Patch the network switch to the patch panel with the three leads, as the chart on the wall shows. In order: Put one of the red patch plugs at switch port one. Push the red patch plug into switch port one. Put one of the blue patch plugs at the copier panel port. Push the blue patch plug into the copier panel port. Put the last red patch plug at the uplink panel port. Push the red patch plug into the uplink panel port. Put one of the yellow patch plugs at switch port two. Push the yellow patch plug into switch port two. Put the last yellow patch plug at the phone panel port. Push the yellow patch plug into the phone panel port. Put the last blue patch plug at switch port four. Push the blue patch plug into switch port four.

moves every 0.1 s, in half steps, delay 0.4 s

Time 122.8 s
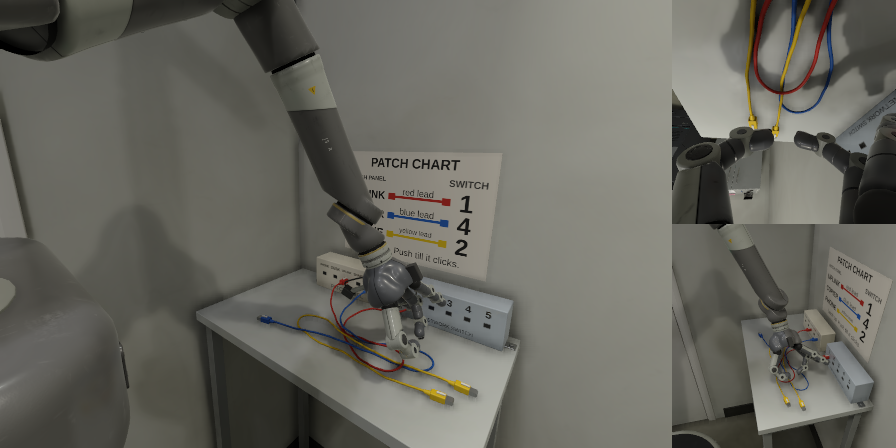C514 R542590380544588484548492587024t500475658i530623658m500523660r470624657e470445356

R498500499
hold
hold
R500516500
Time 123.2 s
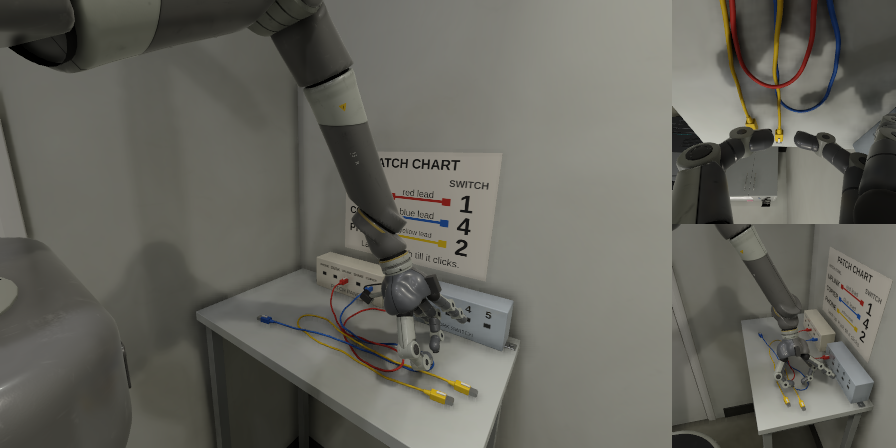C514 R547594378537590478557496582024t500475658i530623658m500523660r470624657e481450355

R498530499
R501534496499502502500
R508526493
R514516488
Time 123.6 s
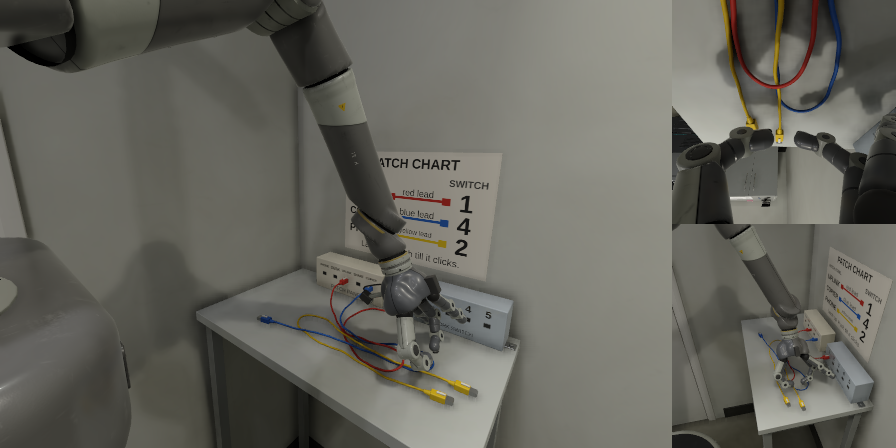C514 R547594378538590478557496582024t500475658i530623658m500523660r470624657e481450355

R518504486
R519500485
R521500483
R521500483
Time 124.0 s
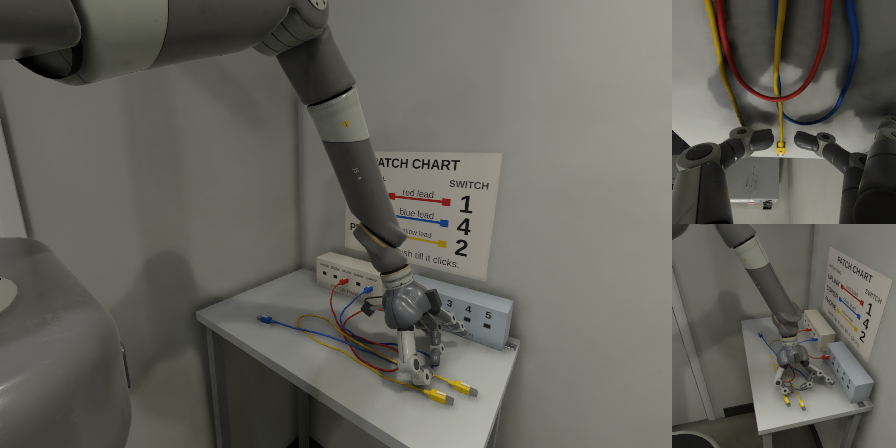C514 R548601377537590477558497582024t500475658i530623658m500523660r470624657e483455357

R522502484
R521502486
R518502486e515500491
Re509500495
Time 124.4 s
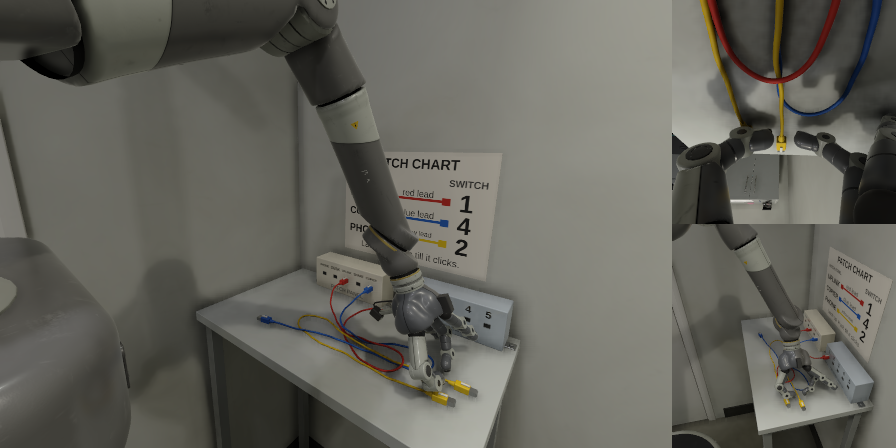C514 R552601373537590477558497582024t500475658i530623658m500523660r470624657e485456356

R504502495t500499500
hold
R500502500
Rt500503501m500495500
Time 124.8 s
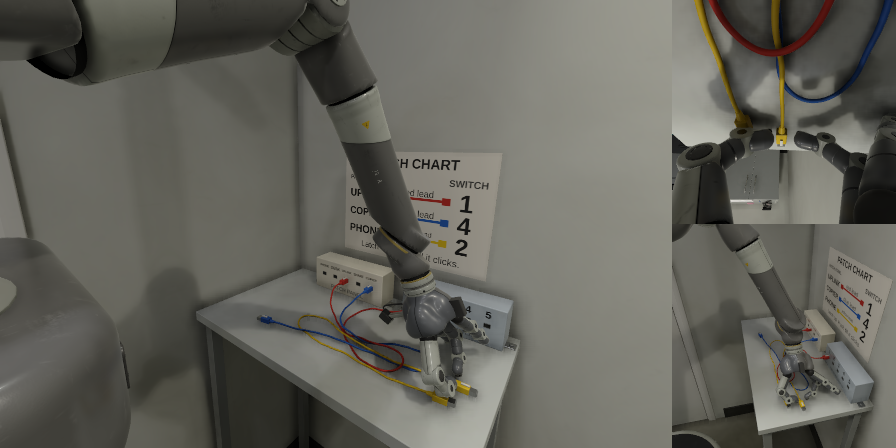C514 R557601370537590477558497581023t500476658i530623658m500523660r470624657e489456354

Rt500505501
Rm500495500
Rt500504500m500495500
Rt500504500m500495500
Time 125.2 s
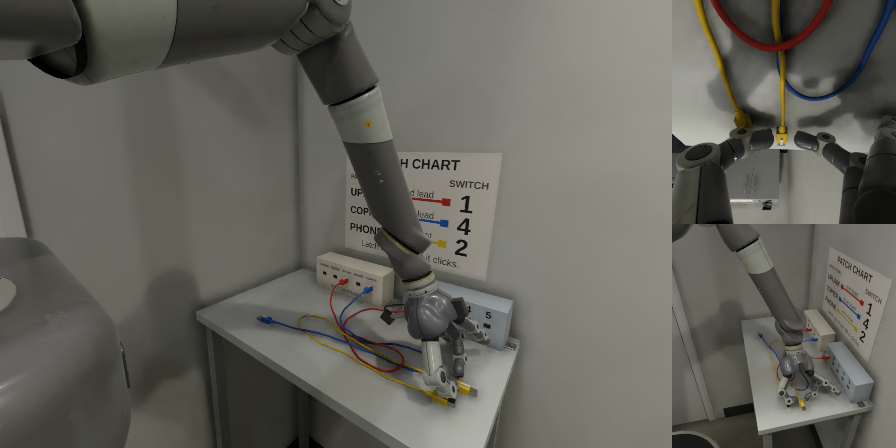C514 R557601370537590477558497582023t500475657i530623658m500522660r470624657e489456353

Rm500495500
Rt500504500m500495500
Rt500505500m500495500
Rt500505499m500495499
